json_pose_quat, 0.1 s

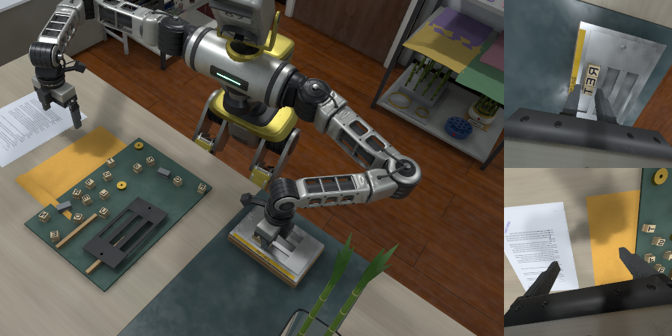R 350 -400 121, 0 0 -100, 3 100 0, 110. L 345 292 63, 0 0 -100, -99 13 0, 27. Base. Camera 945 433 1075, -60 -23 -77, -49 86 13
{"right": {"position": [0.350, -0.400, 0.121], "rotation": [0.001, 0.015, 1.000, 0.001], "gripper": 0.110}, "left": {"position": [0.345, 0.292, 0.063], "rotation": [0.001, -0.659, 0.752, -0.002], "gripper": 0.027}, "base": [0.000, 0.000, 0.000]}

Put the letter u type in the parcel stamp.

{"left": {"position": [0.352, 0.282, 0.091], "rotation": [0.001, -0.666, 0.746, -0.002]}}
